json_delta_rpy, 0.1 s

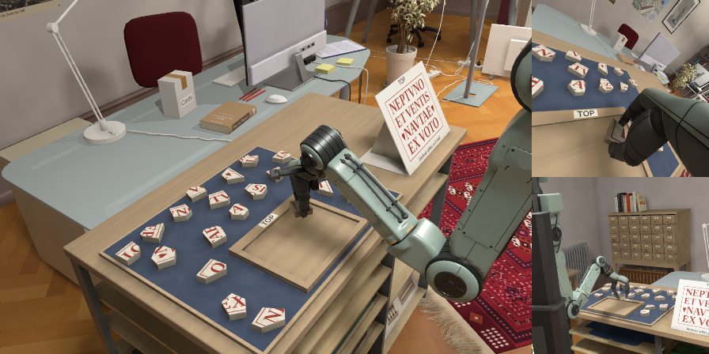R 498 -221 88, 0 -1 -100, 43 -90 1, 20, tips 19 29 148, 20 83 150, 8 54 75, -14 51 68. Base. Camera 276 681 777, 27 -79 -55, -96 -29 -5

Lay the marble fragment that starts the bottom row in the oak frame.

{"arm": {"position": {"x": -7.8, "y": 29.5, "z": -0.3}, "rotation": {"roll": 0.1, "pitch": -0.5, "yaw": 6.5}, "grip": 0.04}}
